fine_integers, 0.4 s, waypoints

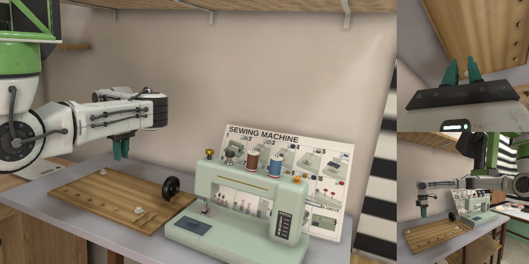R 857 333 112, -1 -1 -100, -100 -2 1, 25. Base. Camera 126 -556 540, 78 57 -27, 60 -79 6
85707,33259,11197,22332,-21930,-49,2531,0,0,0

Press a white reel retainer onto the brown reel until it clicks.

85260,44039,6089,23646,-20595,-38,2531,-8,0,-1
